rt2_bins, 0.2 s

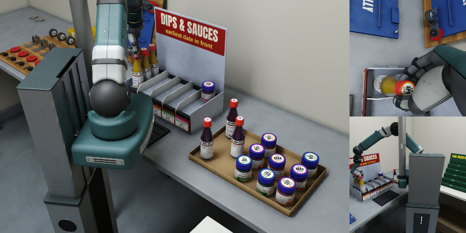R -10 562 234, 15 -39 -91, -24 88 -41, 23, tips 15 27 124, 24 65 125, 6 66 125. Base. Camera 390 -868 963, -14 80 -58, 99 15 -3

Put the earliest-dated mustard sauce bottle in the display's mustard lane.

0 128 128 127 128 128 128 232 129 126 129 128 130 129 128 129 128 128 128 128
